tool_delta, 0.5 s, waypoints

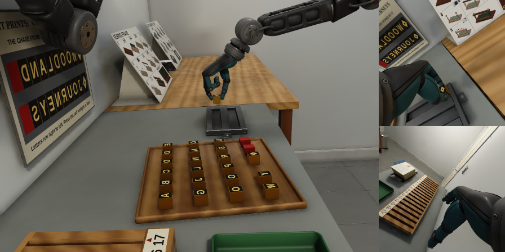R -266 -4 377, 0 100 0, -5 0 -100, 96, tips 15 -12 123, 21 106 124, 4 106 125, -13 107 122. L 65 274 989, 0 100 0, 100 0 -5, 9, tips 15 -29 124, 15 -62 125, 7 -45 63, -10 -43 56. Camera 1213, -3 35 94, 100 8 0

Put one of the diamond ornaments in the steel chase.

R500500500 L488497513500500500491t503477492i504522491m500501501r500501501
